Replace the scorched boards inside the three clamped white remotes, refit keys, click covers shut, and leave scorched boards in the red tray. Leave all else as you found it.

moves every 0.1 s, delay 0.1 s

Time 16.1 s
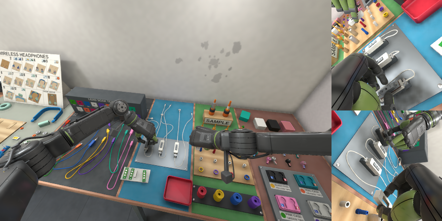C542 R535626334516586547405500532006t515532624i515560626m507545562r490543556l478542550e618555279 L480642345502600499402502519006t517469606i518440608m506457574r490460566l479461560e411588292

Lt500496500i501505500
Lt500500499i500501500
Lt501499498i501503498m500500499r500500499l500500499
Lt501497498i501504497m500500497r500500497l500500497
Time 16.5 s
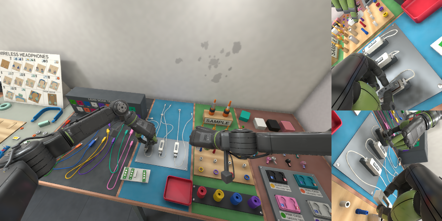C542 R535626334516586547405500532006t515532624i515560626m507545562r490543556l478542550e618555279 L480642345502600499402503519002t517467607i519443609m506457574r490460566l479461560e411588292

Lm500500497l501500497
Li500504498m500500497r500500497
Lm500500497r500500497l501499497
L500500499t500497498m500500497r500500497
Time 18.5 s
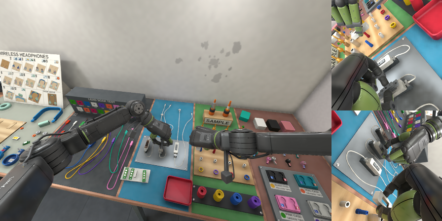C542 R535626334516586547405500532006t515531624i516559625m507545562r490543556l478542550e618555279 L497640342502600499402502520002t518466606i519443609m506456564r490458558l479459552e420589295

hold
Lt499499499i500503498
L500501498t499500500i500501500
Lt500502500i500498500
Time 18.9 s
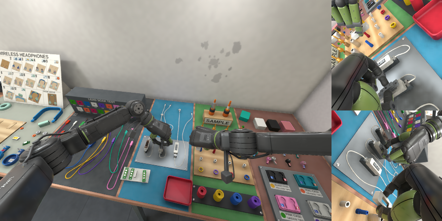C542 R535626334516586547405500532006t515531624i516559625m507545562r490543556l478542550e618555279 L497640342502600499402502520002t518466606i518443609m506456564r490458558l479459552e420589295

L499499498t501505502i500496500
Rt502509498 L499496499t500510501i499488499m500501502r500500502l500500502
L499493499t499506500i499491499m500501505r500501504l500500503
L494491499t499502499m500501507r500501504l500501503
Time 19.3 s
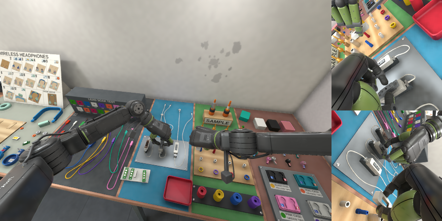C542 R535626334516586547405500532006t516531624i516559625m507545562r490543556l478542550e618555279 L497640342502600499402502520010t518472607i518438608m506456565r490459558l478459553e420589295

L486491500m500500506r500501505l500500503
L474494503m500500504l500500502e491494499
L466499505m500500503l500500502e488495497
L465505505r500500502e491499496
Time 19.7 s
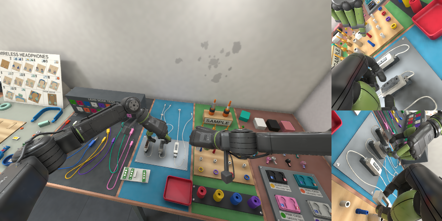C542 R535626334516586547405500532006t516531625i516559625m507545562r490543556l478542550e618555279 L491637343502600499402502520014t517474606i517432608m506457573r490460564l478459557e416587295

L471510503e496503496
L484512501e502504498
L495512499l501501501
L500508498500500500500
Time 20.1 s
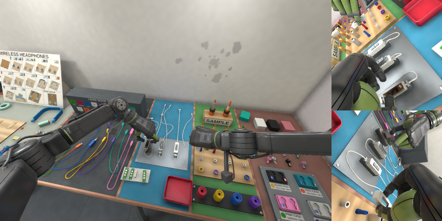C542 R535626334516586547405500532006t516531625i516559625m507545562r490543556l478542550e618555279 L480640345503600499402503520014t517474606i517432608m506457574r490460566l478460558e411587292

hold
Ll500501501
hold
Lt500495500i500505500
L500502498
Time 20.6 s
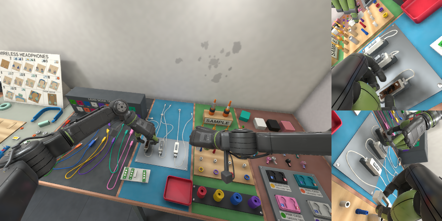C542 R535626334516586547405500532006t516531625i516559625m507545562r490543556l478542550e618555279 L479642345503600499402503520014t517474606i517432608m506457574r490460566l478461560e411588292

L500504499i501505500
L500503499500499499500t500498500i501505500
L500501498i501505500
Lt500498500i500505500
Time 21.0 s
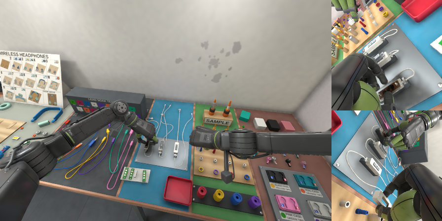C542 R535626334516586547405500532006t516531625i516559625m507545562r490543556l478542550e618555279 L480643345504600499402504519005t517469607i518439608m506457574r490460566l478461560e411588291

Lt500497500i500505500
Lt500496500i500505500
Lt500498500i500503500
Lt500499498i500502498m500500499r500500499l501499499
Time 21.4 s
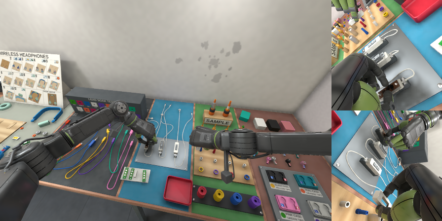C542 R535626334516586547405500532006t516531625i516559625m507545562r490543556l478542550e618555279 L480643345504600499402504519001t517467607i518443609m506457574r490460566l478461560e411589291

Lt501497497i501504496m500500497r500500497l501499497
Li501504497m500500497
Lt500496499i501505498m500500497r500500497l500500497
L500500498m500500497r500500497
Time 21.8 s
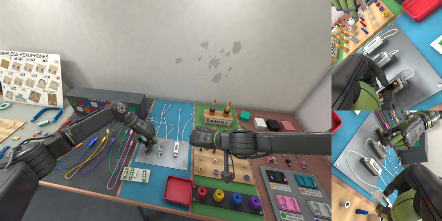C542 R535626334516586547405500532006t516531625i516559625m507545562r490543556l478542550e618555279 L480643345504600499402504519001t518466606i519443608m506457571r490460564l479460557e411589291

Lt500496498m500500497r500500497l500500498
Lm500500497r500500497l501499498
Ri500493498 L500499498
L500497498m500500497r500499498l500499498
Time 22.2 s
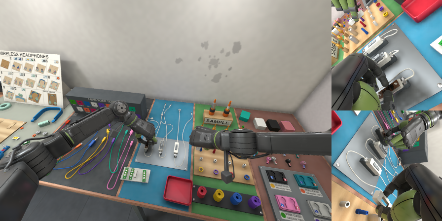C542 R535626334516586547405500532006t516531625i516559625m507545562r490543556l478542550e618555279 L480643345504600499402504519001t518467607i519443608m506457568r490460560l479460554e411589291

L500495499
L500494499
L500492498m500499499r500499499
L500490497
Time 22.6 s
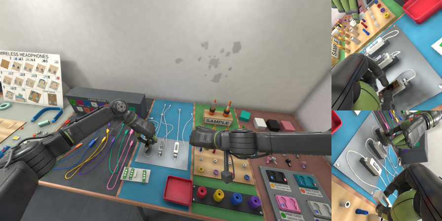C542 R535626334516586547405500532006t516531624i516560626m507545562r490543556l478542550e618555279 L480641345504600499402504519001t518466607i519443609m506457565r490459559l478459553e411588291

L505492491501496500500
Rt499508497i501492497 L511496482500493500500
L518500471500491500500
L525500463500489500500
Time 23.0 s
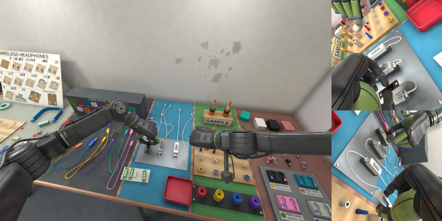C542 R535626334516586547405500532006t516531624i516560625m507545562r490543556l478542550e618555279 L483639340504600500401504512002t518466607i519443609m506456564r490459558l478459553e408588290

L529500458500488500500e495504494
L530500457500488500500
L530500457500488500500
L530501455499488499500
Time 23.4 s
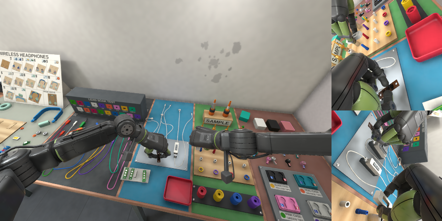C542 R535626334516586547405500532006t515531624i516560625m507545562r490543556l478542550e618555279 L495639323503600501400503495002t518466607i519443609m506456564r490459558l478459553e404590286

L531500456499488499500
L530501456500488500500
L529505458500488500500
L525510463500489500500
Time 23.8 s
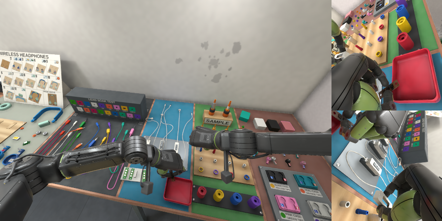C542 R535626334516586547405500532006t515531624i516560625m507545562r490543556l478542550e618555279 L508639305503600501403503477002t518466606i519443609m506456564r490459558l478459553e408596285

L516517476500490500500
L505521491500491500500
L500518498500494500500
L499510499
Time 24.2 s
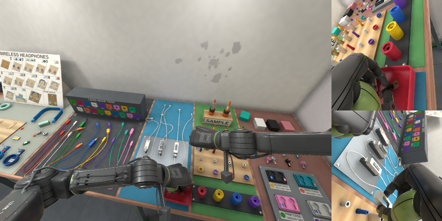C542 R535626334516586547405500532006t515531624i516560625m507545562r490543556l478542550e617555279 L514646297503600501407503464002t518466606i519443609m506456564r490459558l478459553e414606281

Rt501508498i501492498 L499504499
hold
Lt500497499i501506497r500499499
hold
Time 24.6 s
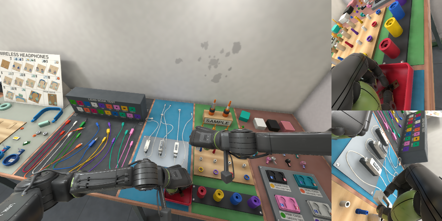C542 R535626334516586547405500532006t515531624i516560625m507545562r490543556l478542550e617555279 L514648297503600501407503463002t518466607i519443609m506456564r490458558l478459553e414607280

Li501504498
L500501499t500499499i500501499
Lt500501499i500498500r500501501
Lt500504501i499496500
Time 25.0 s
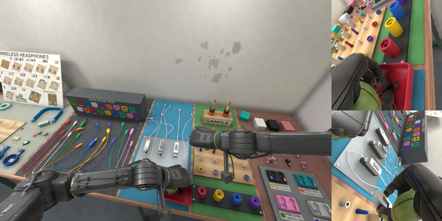C542 R535626334516586547405500532006t515531624i516560625m507545562r490543556l478542550e618555279 L514648297503600501407503463002t518467607i519444609m506456564r490458557l478459552e414607280

L499499498t500506501i499494500
L499496498t500507500i499490500m500501504r500501503l500501502
L499492499t499504499i499492499m500500506r500502503l501502503
L500484499500503500500m500500506r500502503l500501505
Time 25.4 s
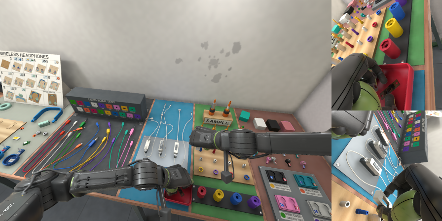C542 R535626334516586547405500532006t515531624i516560625m507545562r490543556l478542550e618555279 L514647297503600501407503463013t518474607i517435608m506457567r490459560l478460554e414607280

L497478499500506500500m500500505r500500502
L482478504500508500500m500500504r500500502l500500503
L465482508500509500500r500500502
L452489511500510500500r500500502
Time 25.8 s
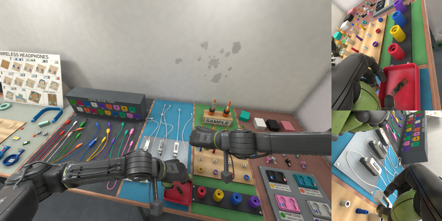C542 R535626334516587547405500532006t515531624i516560625m507545562r490543556l478542550e617555279 L509638298503600501404503472015t517474606i517432608m506456573r490460563l478461558e411601283

L447496512500510500500r500500502l500500501
L446500514500510500500
L445501515500510500500r500499501
L445501514500510500500
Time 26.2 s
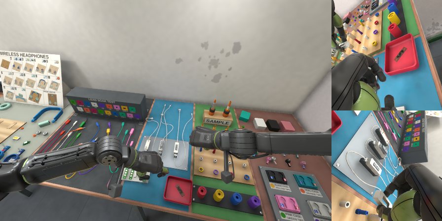C542 R535626334516586547405500532006t515531624i516560625m507545562r490543556l478542550e618555279 L487636304504600501401504486015t517474606i517432608m506456574r490461565l478461559e392589276

L446502513500510501500
L451506512500510501500
L459512510500510500500
L476517505500509500500
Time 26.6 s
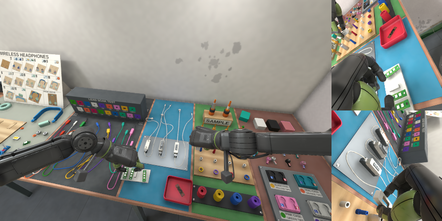C542 R535626334516586547405500532006t515531624i516560625m507545562r490543556l478542550e618555279 L464638311503600500400503500015t517474606i517432608m506456574r491460565l478461559e381581266

L492518501500508501500
L500511498500505501500
L501504498
hold
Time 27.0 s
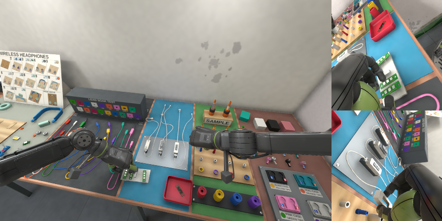C542 R535626334516586547405500532006t515531624i516560625m507545562r490543556l478542550e618555279 L460644311504600500401504510015t517474606i517432608m506456574r491460565l478461559e381583265

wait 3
L501500499
hold
L501500499
hold
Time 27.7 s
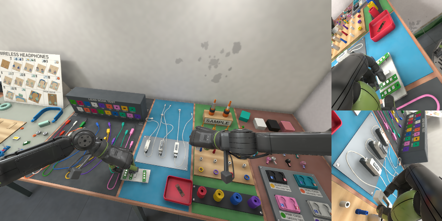C542 R535626334516586547405500532006t515531624i516560625m507545562r490543556l478542550e618555279 L461644312503600500401503510015t517474606i517432608m506456574r491460565l478461559e381583265

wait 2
L501502499t500499500i500501500
L503505499t500496499i500503499m500500498r500500499l501500498
L503506498t500499500i500501500m499500500r500500501l501500500
L501505498t500497499i500503499m500500499r500500499l500500499
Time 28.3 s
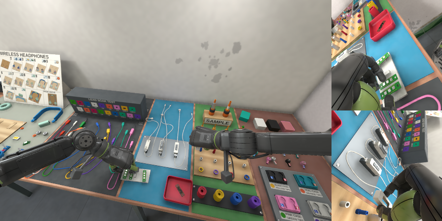C542 R535626334516586547405500532006t515531624i516560625m507545562r490543556l478542550e618555279 L461645312503600500401503510013t517473606i517433607m506456573r491460565l479461559e382584266

L500503499t500501500i500501500m500500501r500500501l500500501
Rt502508498 Lt500498499i500503499m500500499r499500499l500500499
Lt500501500i500500501m500500501r499500501l500500501
L500500498t500498500i500502500m500500499r500500499l500500499
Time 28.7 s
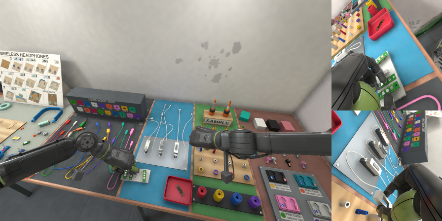C542 R535626334516586547405500532006t515531624i516560625m507545562r490543556l478542550e618555279 L461646312503600500401503510011t517472606i518435607m506456573r490460565l479461559e382584266

Lt500500501i500501500m500500501r500500501l500500501
L500500499t500497501i500504500m500500501
Lt500496501i500504501
Li500504500
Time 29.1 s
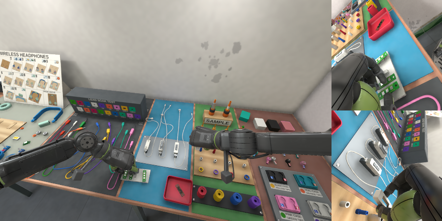C542 R535626334516586547405500532006t516531624i516560625m507545562r490543556l478542550e618555279 L461646312503600500401503510007t517470606i518438608m506457574r490460566l478461559e382584266

Lt501497500i501505500
Li501505500
Lt500498500i500505500
Lt500501499i500501499
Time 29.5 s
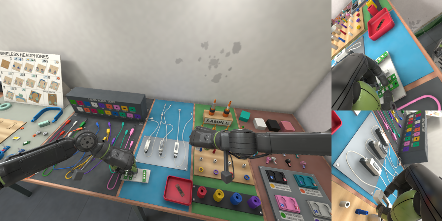C542 R535626334516586547405500532006t516531624i516560625m507545562r490543556l478542550e618555279 L461646312503600500401503510002t518466607i519442608m506457574r490460566l478461560e382584266

L500501499t500498498i500502498m500500498r500500498l501500498
L500501499i500503498m500500497r500500497
L500499499t500496498m500500497r500500497l501500497
Rt500507498 L501495499t500497499i501504499m500500497r500500497
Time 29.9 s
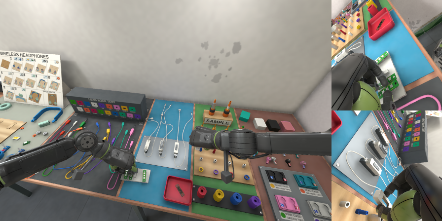C542 R535626334516586547405500532006t516531624i516560625m507545562r490543556l478542550e618555279 L461646312503600500401503510001t518466606i518443608m506456571r490460564l479461558e382584266

L502487501500501500500t500496499i501505498m500500497r500500497l500500498e504495510
L504482505t500497499m500500497r500500497l500500498
L511485520500502500500m500500497r500500497l500499498
L520491536500503500500
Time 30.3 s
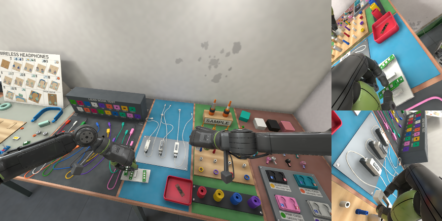C542 R535626334516586547405500532006t516531624i516560625m507545562r490543556l478542550e618555279 L463641314503600500401503511001t518466606i519443608m506456568r490460560l479461555e382582268

L526496545500503501500m500499498r500499498l500499498
L527499546500503501500
L526500544500503500500
L523500539501503500500m500500499r500499499l500499499
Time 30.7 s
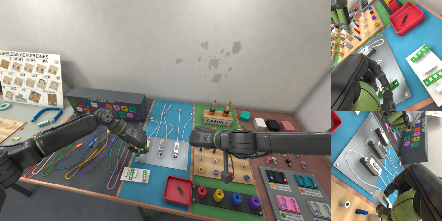C542 R535626334516586547405500532006t516531624i516560625m507545562r490543556l478542550e618555279 L473639334503600499401503516002t518466606i519443608m506455565r490459558l478459553e396585282

L516502527501502500500
L510504516501502500500
L504504506
hold
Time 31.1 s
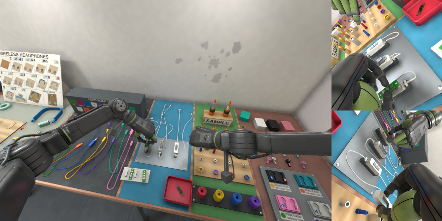C542 R535626334516586547405500532006t516531624i516560625m507545562r490543556l478542550e618555279 L480641345503600499402503519002t518466606i519443608m506456565r490458557l478459552e410586292

hold
hold
hold
hold
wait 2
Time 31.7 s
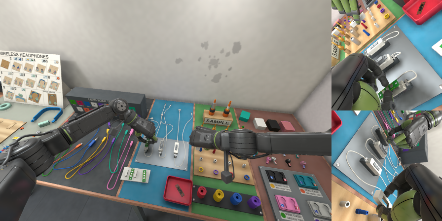C542 R535626334516586547405500532006t516531624i516560625m507545562r490543556l478542550e618555279 L480641345503600499402503519002t518466606i519443608m506456565r490458557l478459552e410586292

L499500498
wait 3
L499500498500504497500
L499501498501506495500
Rt499507498i501491497 L500502498501505496500e509501505
L500502498
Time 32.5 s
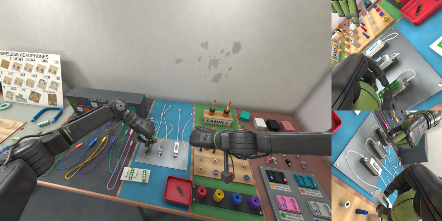C542 R535626334516586547405500532006t516531624i516560625m507545562r490543556l478542550e618555279 L479641345507600500403507524002t518466606i519443608m506456565r490458557l478459552e411587292

L499502499
L499503498
L500504498
L500503498
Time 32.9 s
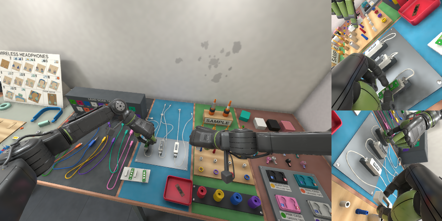C542 R535626334516586547405500532006t515531624i516559625m507545562r490543556l478542550e618555279 L479642345508600500404508526002t518466606i519443608m506456565r490458557l478459552e411586292

hold
hold
hold
L500501499t500499499i501503498
Rt501508498 Lt499500500i500501500
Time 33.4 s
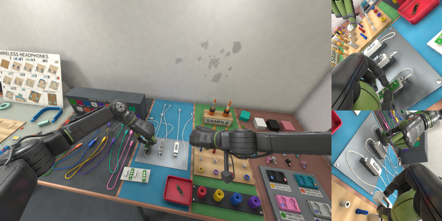C542 R535626334516586547405500532006t515531624i516559625m507545562r490543556l478542550e618555279 L480643345508600500404508526002t518466606i519443608m506456565r490458557l478459552e411587292

L500500498t500502500i500498500
L500499498t500505500i499495500
L499496498t500509500i499489500m500500502r500500502l500500501
L500492498t500506501m500501505r500502503l500501504
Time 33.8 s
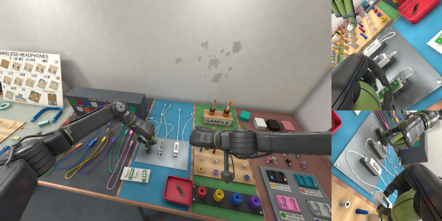C542 R535626334516586547405500532006t515531624i516559625m507545562r490543556l478542550e618555279 L480643345508600500404508526005t518469606i518441608m506456565r490458557l478459552e411587292

L500487498500499501500t499502500m500500506r500501506
L503484497500498501500m500500506l501502505
L516488495500498501500i500500499m500500504r500500504
L529493493500498502500m500500503l501501503
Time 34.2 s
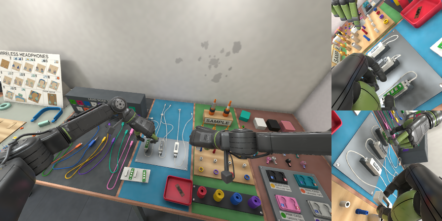C542 R535626334516586547405500532006t515531624i516559625m507545562r490543556l478542550e618555279 L480638345507600500403507524015t517474607i518432608m506456571r490460563l478460556e410585292

L535498493500498502500r500500502
L532500493500498502500l500500501
L523502494500498502500
L513504496500498501500
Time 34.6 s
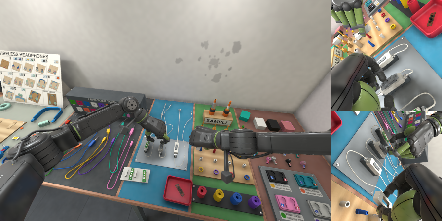C542 R535626334516586547405500532006t515531624i516559625m507545562r490543556l478542550e618555279 L493637343504600499402504521014t517474606i518432607m506456574r490460566l479461559e416585296

Rt502508499 Le510499504
L501501498
hold
hold
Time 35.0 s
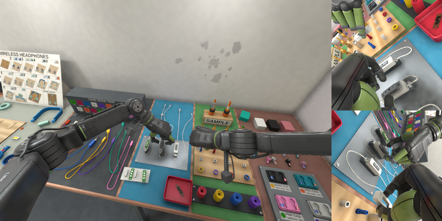C542 R535626334516586548405500532006t515531624i516559625m507545562r490543556l478542550e618555279 L497638342503600499402503520014t517474606i518432607m506456574r490460566l479461560e418584297

L499502497500497500500t501496500i500504500
L500505497500496500500t501498499i500502499l500500499
L500507497500497500500t501497500i500503500l501500500
L500506498t500499500i500501500
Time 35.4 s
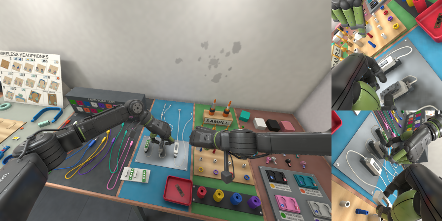C542 R535626334516586547405500532006t516531625i516559625m507545562r490543556l478542550e618555279 L497639342503600499401503516011t517471606i518435607m506456574r490460566l479461559e418585296

Lt500499501i500502501
Lt500500499i500502500
Lt500501500i500500501
Lt500499500i499500500
